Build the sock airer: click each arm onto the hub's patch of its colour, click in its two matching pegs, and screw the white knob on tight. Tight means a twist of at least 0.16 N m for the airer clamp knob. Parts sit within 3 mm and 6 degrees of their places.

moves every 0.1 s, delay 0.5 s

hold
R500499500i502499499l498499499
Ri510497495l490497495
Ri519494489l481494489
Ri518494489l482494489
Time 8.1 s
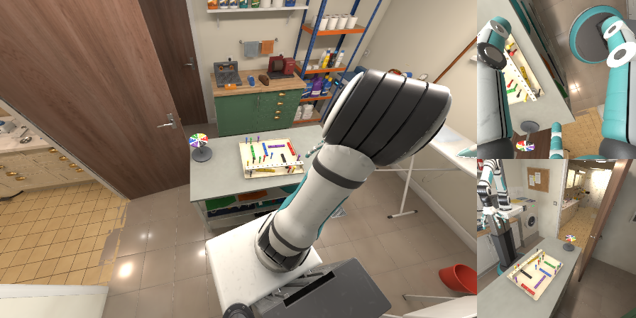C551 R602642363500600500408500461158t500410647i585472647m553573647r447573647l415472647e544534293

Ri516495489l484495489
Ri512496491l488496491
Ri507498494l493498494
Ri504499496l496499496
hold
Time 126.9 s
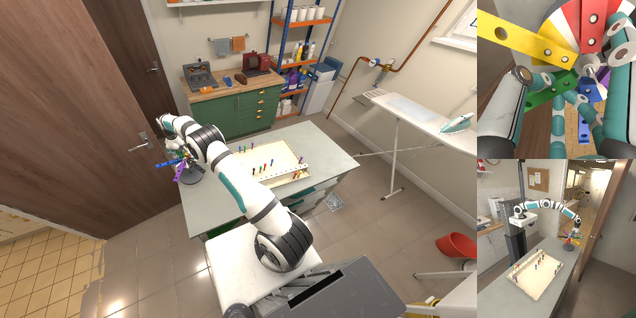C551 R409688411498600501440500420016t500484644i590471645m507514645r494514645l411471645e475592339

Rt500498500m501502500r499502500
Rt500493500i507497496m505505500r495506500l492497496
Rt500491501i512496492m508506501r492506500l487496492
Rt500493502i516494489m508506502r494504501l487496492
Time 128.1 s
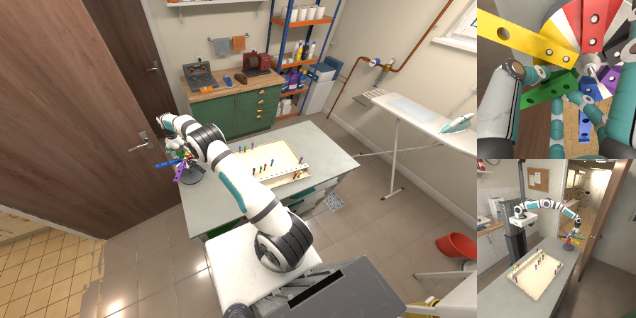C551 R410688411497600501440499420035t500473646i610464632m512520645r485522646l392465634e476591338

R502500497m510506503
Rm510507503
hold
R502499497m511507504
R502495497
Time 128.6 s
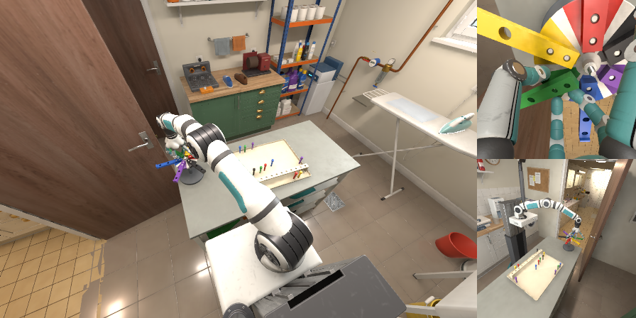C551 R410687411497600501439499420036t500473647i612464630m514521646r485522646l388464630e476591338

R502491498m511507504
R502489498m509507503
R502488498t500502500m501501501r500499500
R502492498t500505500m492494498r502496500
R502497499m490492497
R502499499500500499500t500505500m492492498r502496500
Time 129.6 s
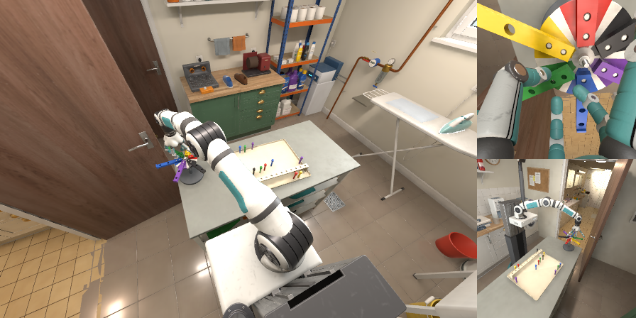C551 R410683411498600501440500420035t500476647i612464630m518522648r486520646l387464629e477588338

R502499499t500505500m497496500r503496500
Rt500505500m497496500r503496500
R502499498t500505500m497495500r503496500
Rt500505500m497496500r503496500
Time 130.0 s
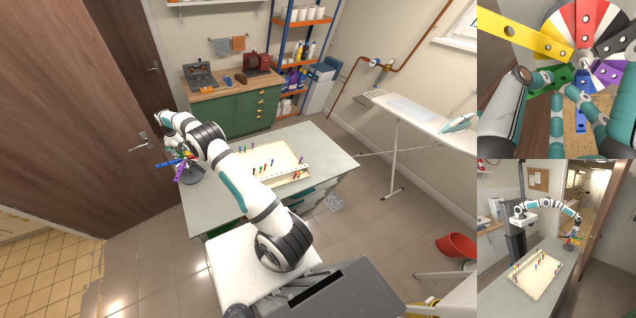C551 R410683411499600501440500420021t500482647i612464630m511515647r489516647l387464629e477588338

Rt500505500m497495500r503495500
R502499499t500505500m495494502r504495500
Rr505494501
Rt500505497m494494497r506494498
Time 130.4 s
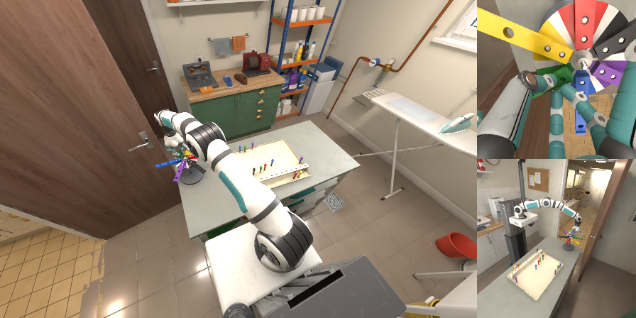C551 R411683410500600500440500420010t500488647i612464630m508511647r492512647l387464629e477589338

R502498499t500516490i497501503m487485489r511487489l504501504
Rt500518489i494502505m486484489r512487488l506502505
R502500499t500513493m489489493r509491492l506502505
R502506499t500504498i494502505m494495496r505497496l506502505
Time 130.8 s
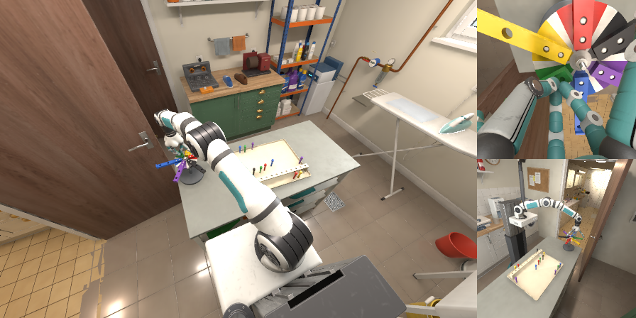C551 R411683410500600500440500420001t500494647i612464630m507507651r493507648l387464629e477589338

R502511499t500502499i494502505m495496497r504498497l506502505
R502512499t500502498i494502504m495497497r504498497l506502505
R502516499i496501503l503501502
Ri499500500l499500499
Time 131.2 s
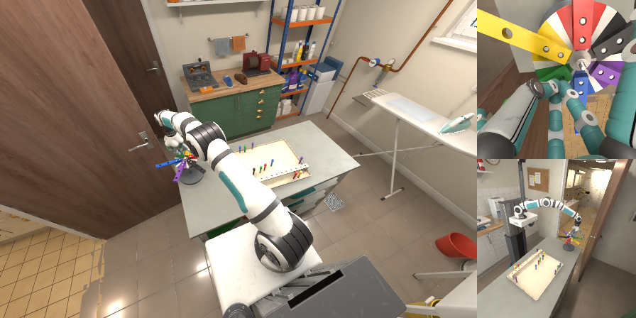C551 R411683410500600500440500420000t500496646i609465633m506505651r494506648l391465633e477589338

R503515500t500505497r505498498
R503515501500500499500t500505497m496500498r504498498l500500499
Ri501500500m496501499l501500501
Rt500504497m496501498
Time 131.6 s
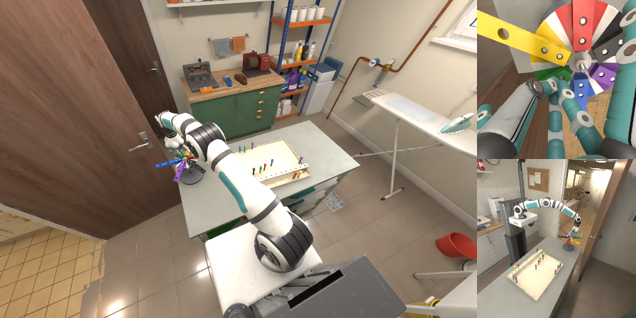C551 R410685411499600500440500420000t500493648i602467638m505503650r493506648l398467638e476590339

R503513501m496502498
R503508500t500504497i499500501l501500500
R502504500l499500499
R501501500t500502498m496501498l499500499
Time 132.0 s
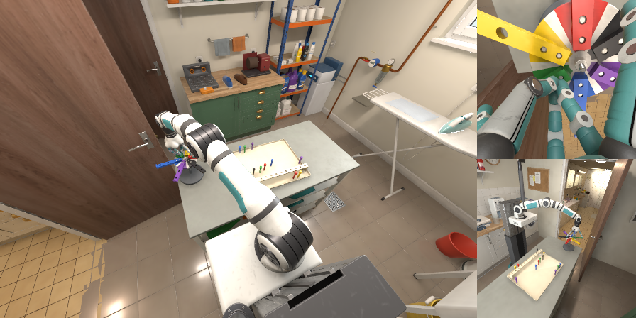C551 R410685411499600500440500420000t500492648i601467638m505502649r493505647l398467637e475591340

R501495500i500500499r503498498l499500500
R503486499t500495500i504499497m499505500r500502499l497499498
R510477498t500486501i509497493m505512500r495509500l493497494
R529473499500502500500t500482501i510497492m508516498r493512499l495498495
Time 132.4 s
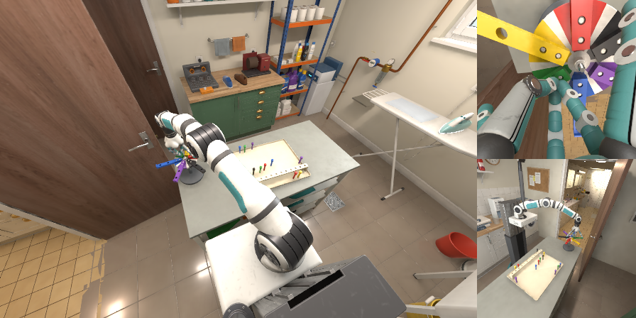C551 R410685410500600500440500420000t500493646i602467638m506504649r493505647l399467638e476590339

R547476500500504500500t500487501i507498494r494511500l494498495
R559485501500505500500t500494500i504499496m505508498l495499496
R563495500500505500500t500499500m502503499
R565503501500504500500t500501500m501500500r500501500l496499496
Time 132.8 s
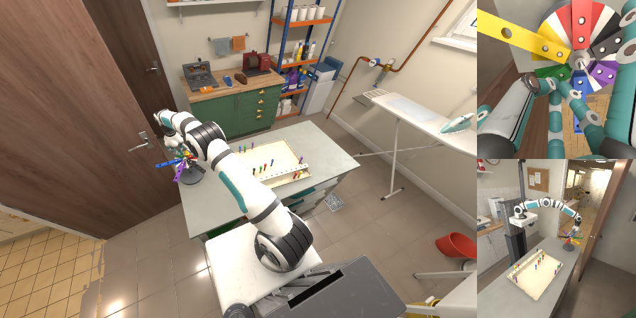C551 R411681409500600500440500420002t500491645i603466637m506507649r493506647l395466637e477588337

R565508501500504500500m500499500l496499496
R564512500500505499500
R564514500500505499500t500501500m499498500l498499498
R563516500500505500500r500499500
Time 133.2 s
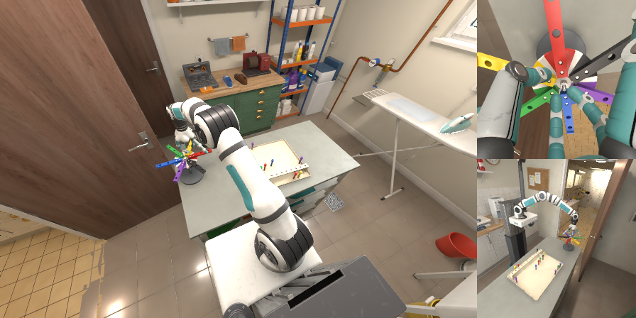C551 R432673410500600500435500424031t500476646i612464630m513520647r487518647l391465633e487572335

R563517501500504500500l498499497
R563518501500504499500l496499496
R562519501500505499500t500501500m500499500
R562520500500505500500l498499498
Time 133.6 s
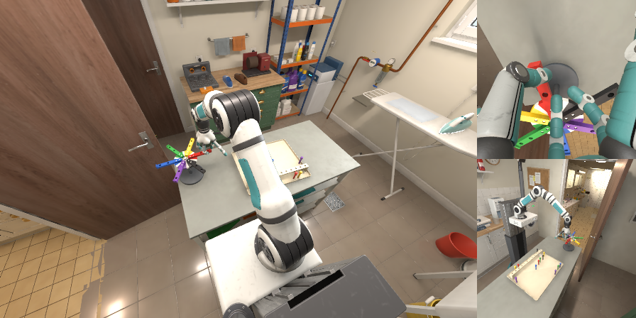C551 R459678410500600501430500429030t500477646i613464629m514520647r487518647l390465632e499561334

R562521500500505500500l498499498
R562521500500504499500
R561521500500504499500l496499496
R561521501500505500500
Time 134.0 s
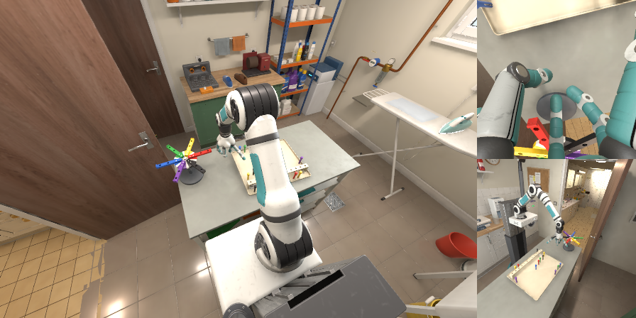C551 R486686411500600500425500434029t500478646i613464629m513518647r487517647l391465633e510558336

R560521500500505500500
R556519500500504499500
R548517500501503499500
R535512500501503499500
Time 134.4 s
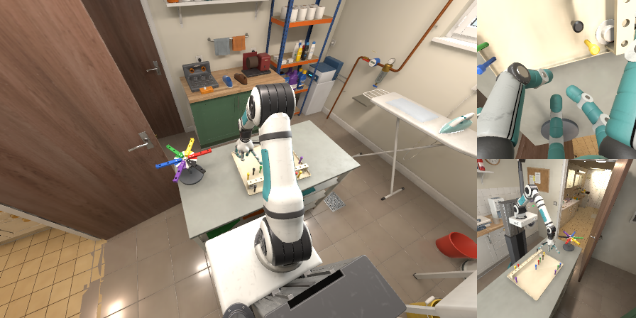C551 R513695411500600500421500439028t500479646i613464629m513518647r487517647l391465633e521559340

R522507499
R510503499
hold
hold
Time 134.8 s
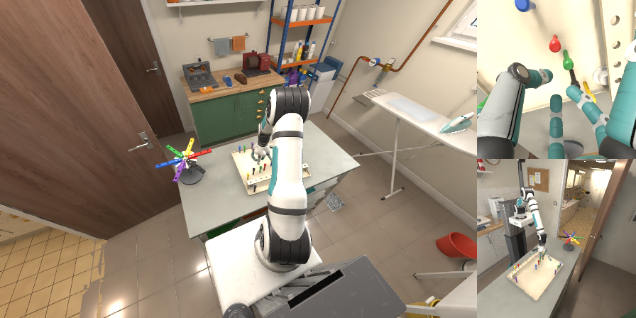C551 R538704411499600500417499444028t500479646i613464629m513518647r487517647l390465632e534564344

hold
hold
R499499499
R498499498
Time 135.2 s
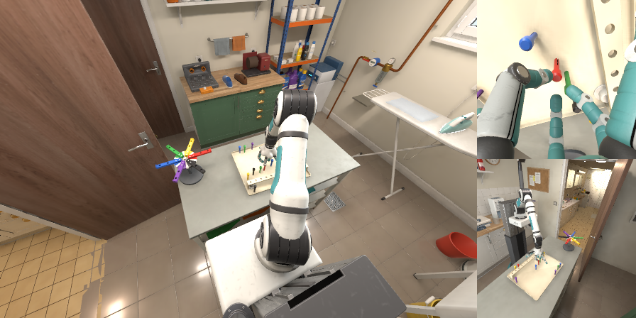C551 R546708412500600500416500446028t500479646i613464629m513518647r487517647l390465632e539566346

hold
hold
hold
R500508499
R500516499t500501500m499498500r501499500
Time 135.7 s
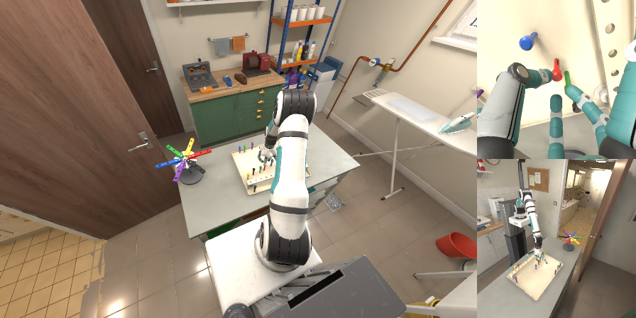C551 R546708412500600500416500446028t500479646i613464629m513518647r487517647l390465632e539566346

R500518500t500504500m497496500r503496500
R500515500t500504500
R500508499t500505500m497496500r503496500
Rt500503498i500500501m497497498r502497498l497499497
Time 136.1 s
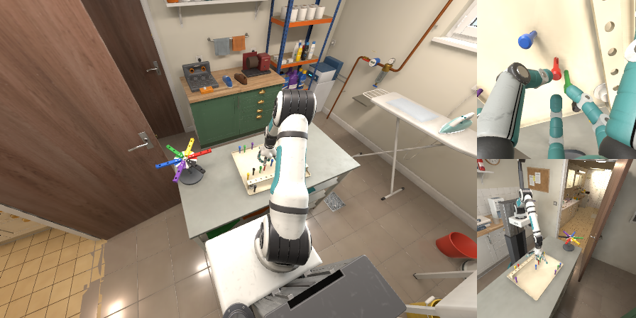C551 R546707411500600500416500446028t500479646i613464629m513518647r487517647l390465632e539566346

Rt500512494i497501503m493490494r507491494l499499499
Rt500501500i499500500m499499500r501500500l497499497
Rt500506498i498500501m497495498r504496498l498499498
R500498499t500514492i499500501m492489492r508489493l501500500
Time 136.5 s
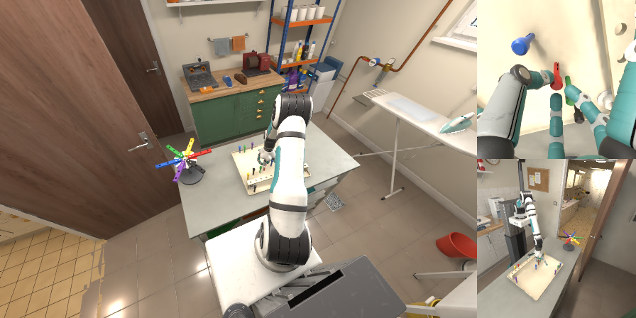C551 R546715411500600500416500446021t500482646i613464629m511515647r489515647l390465632e539571349

R500490499t500525482i498501502m485480483r514480484l503501503
R500479499t500530475i496501503m482476477r517476478l505502504
R497466499i495502504m482476479r517477479l505502504
R492457499i495502504l505502504
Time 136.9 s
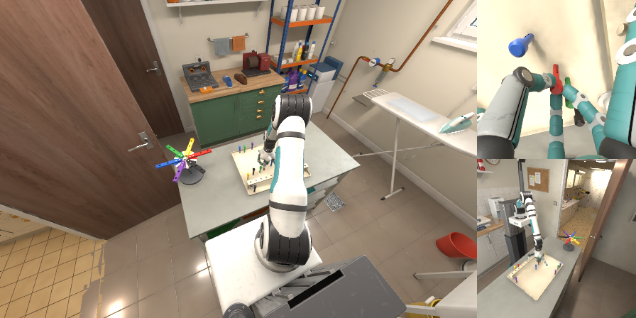C551 R545715411500600500416500446014t500485645i610464632m509512646r491512646l390464632e539571350

R480452499t500529477i494502504l506502504
R468450500m482476478l504501503
R457454500499500500500
R451459500t500528478i496501502l502501501
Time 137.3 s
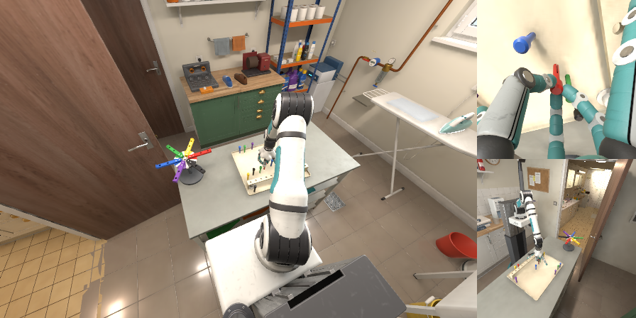C551 R545711411500600501416500446012t500487645i606465635m508511645r492511645l394466635e539569348

R448465500i496501503l500500499
R445470500i495501503l499500500
R443475500i497501502l503501502
R441479500i501500499l506502503
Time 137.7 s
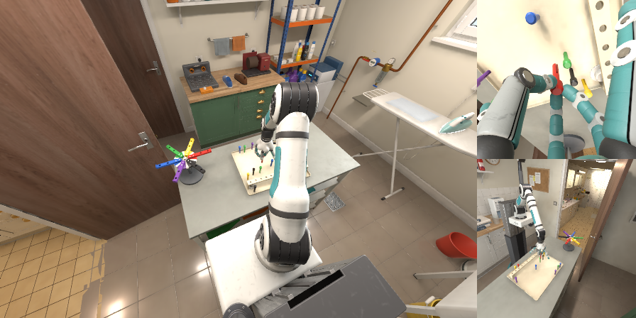C551 R537691412500600501416501446011t500487644i599468640m509511646r492511645l401468640e534557338

R440482500i501500499l504501502
R439486500r518477479l502501501
R439489501i498501501l503501501
R438491501
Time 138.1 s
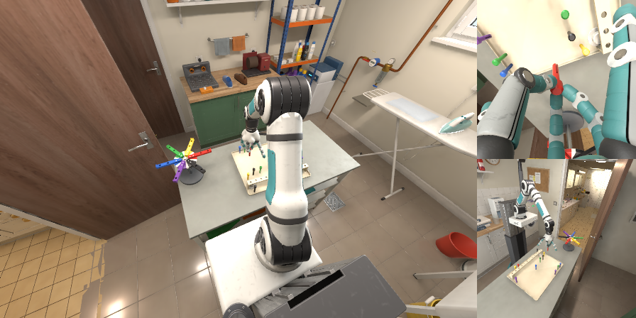C551 R514676412501600500416501446011t500487644i596469643m509511646r492511645l402468640e524551331

R438494500i497501501
R439496500l503501501
R443497500
R450498500i497501501
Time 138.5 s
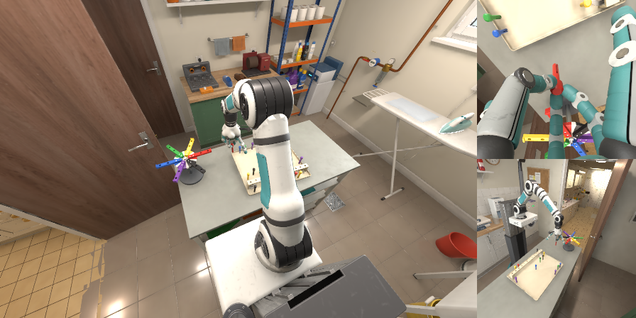C551 R488668413501600500416501446011t500487644i595469643m509511646r492511645l406470643e514552330

R463499500
R477499500
R490498500
hold
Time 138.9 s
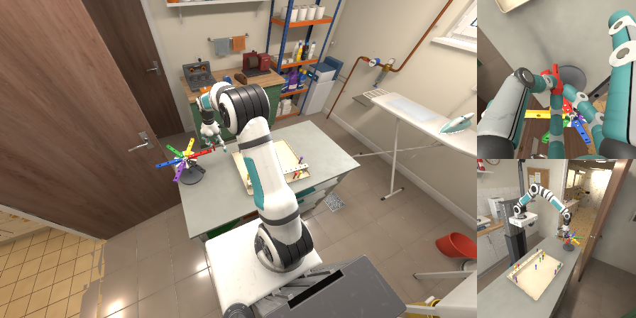C551 R460665413501600500416501446011t500487644i592470644m509511646r492511645l410471644e503558332

hold
hold
hold
hold
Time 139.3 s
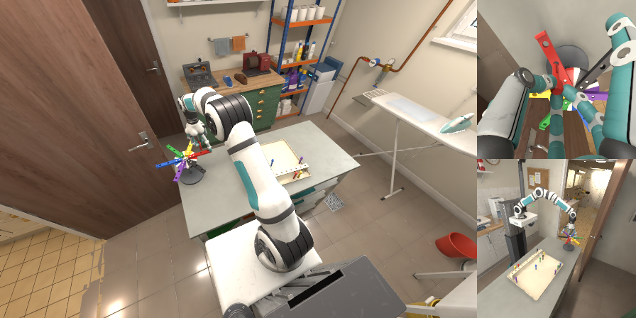C551 R443665413501600500416501446011t500487644i589471645m509511646r492511645l411471645e495564334

R503499500m481476477
hold
hold
hold
R502509500498500502500
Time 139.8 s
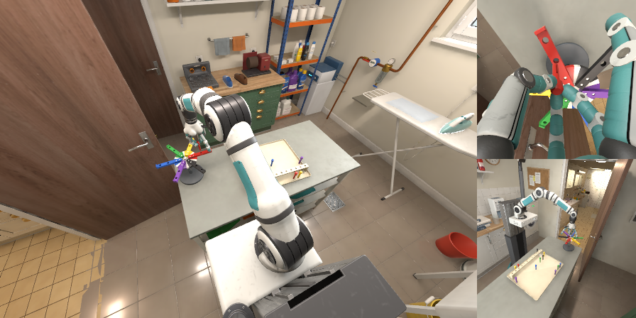C551 R442665413500600500416500446011t500487644i589471645m509511646r492511645l411471645e494564334

R503518500496500504500
R503518500
R502512500499500501500
R501506499
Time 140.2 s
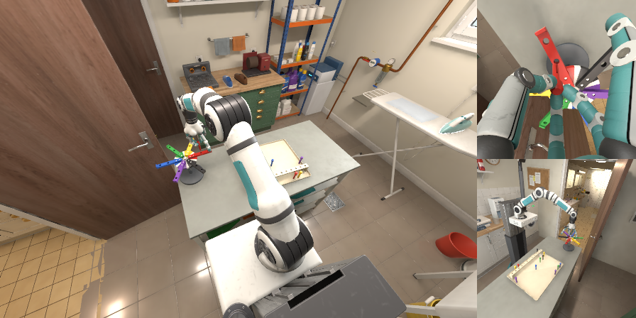C551 R442665414500600500416500446011t500487644i589471645m508512646r492511645l411471645e494564334

hold
hold
hold
R502507499t500527479r518477478
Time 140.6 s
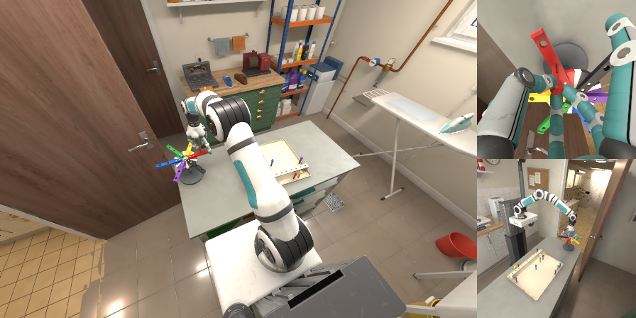C551 R443672414497600496416495446011t500487644i589471645m508512646r492511645l411471645e494567336

R501516499
R501522499
R501522500
R502520499
R502515499
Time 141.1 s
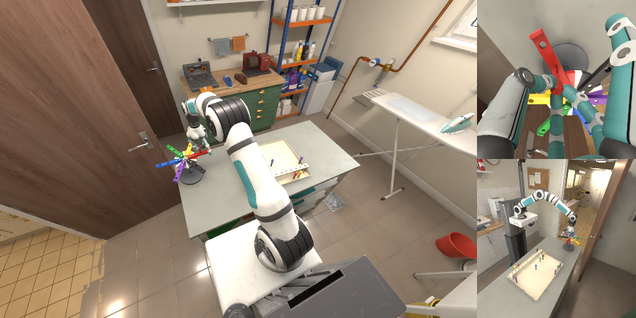C551 R443673414497600496416495446011t500487644i589471645m508512646r492511645l411471645e494568337

R502512498
R501510498
R501511498
Rt500529477m483476479r517477479
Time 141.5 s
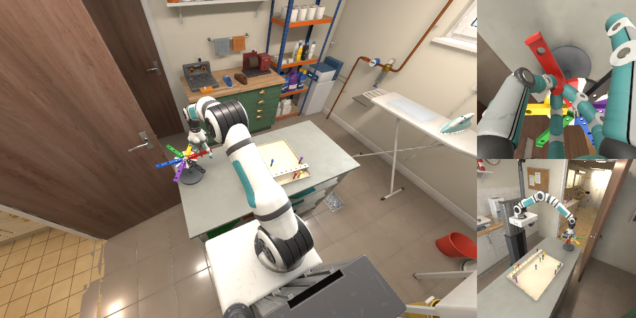C551 R442682414497600496416495446011t500487644i589471645m508512646r492511645l411471645e493572339

hold
hold
R502506498t500516490m490487491r509487491
R502503499t500499500m499500500r500499500
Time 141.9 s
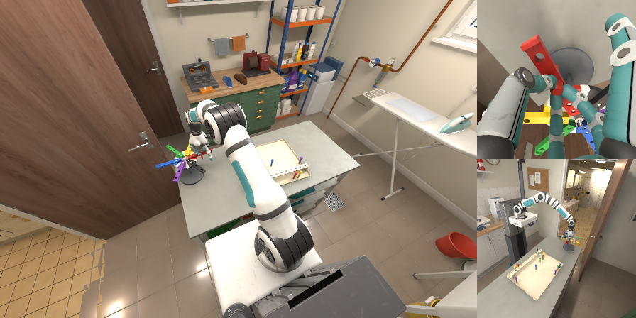C551 R442686414496600497416495446011t500487644i589471645m508511645r492511645l411471645e492574341

R502501499m500501500r500501500
R502498499
R502498499t500500499m500500499r500500499
R502496499t500499500i502499499m500501500r499501500l498499499
R502488499t500495500i503499499m503504500r497504500l497499499
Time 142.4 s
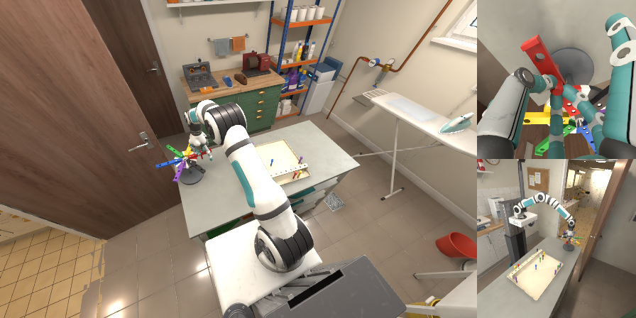C551 R442686414497600497416495446011t500487644i589471645m509511645r492511645l411471645e491574341

R505479501500501500500t500491501i513496493m505506500r495506500l487496493
R518474508500504500500t500492502i516495491r496506501l484495491
R532475517500507500500t500498502i515495490m501501501r499502501l485495490
R544485524500510499500i511496491l488496491
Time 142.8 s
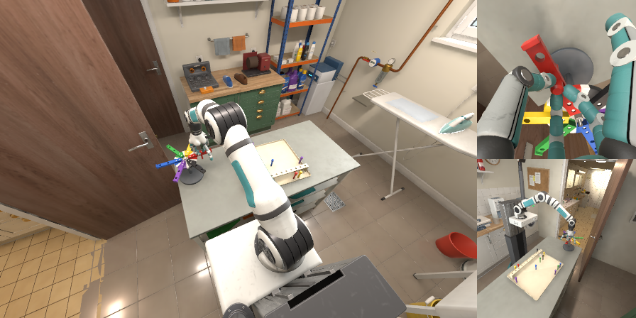C551 R443685414497600496416495446016t500485645i589471645m510513646r491513646l411471645e492574340

R550496528501512499500i505498496l492497493
R553508528501512499500r501499500
R553515528500512499500l497499497
R551519528500512499500i504499496
